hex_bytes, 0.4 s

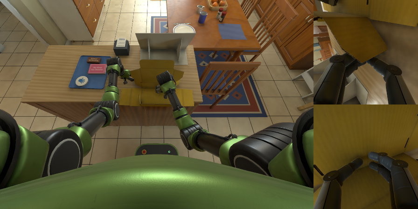R 27 791 465, -37 90 23, -93 -38 -2, 11, tips 0 -14 145, 12 14 147, -12 14 147. L -145 788 573, 76 64 10, -65 76 2, 0, tips 0 3 144, 12 -5 146, -12 -5 146. Base. Head 0 66. Camera 1636, 0 91 41, 100 0 0

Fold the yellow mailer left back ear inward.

800800800800800800AA58008008008008008008008008008BB87278E800800800FFF800800800800800800800800800800800800800800
